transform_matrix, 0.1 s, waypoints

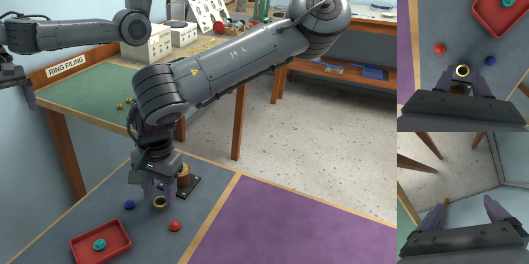R 479 -460 98, 13 10 -99, 99 -12 12, 94. L 494 32 32, 1 0 -100, 5 -100 0, 45. Base. Camera 855 318 515, -73 -39 -57, -47 88 1
right matrix: 0.108 0.986 0.129 0.479 0.987 -0.121 0.104 -0.460 0.118 0.116 -0.986 0.098; gripper: 0.094
left matrix: 0.999 0.045 0.005 0.494 0.045 -0.999 -0.001 0.032 0.005 0.002 -1.000 0.032; gripper: 0.045
base: 0.000 0.000 0.000

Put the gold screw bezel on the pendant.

left matrix: 0.999 0.045 0.008 0.493 0.045 -0.999 -0.001 0.032 0.008 0.002 -1.000 0.020
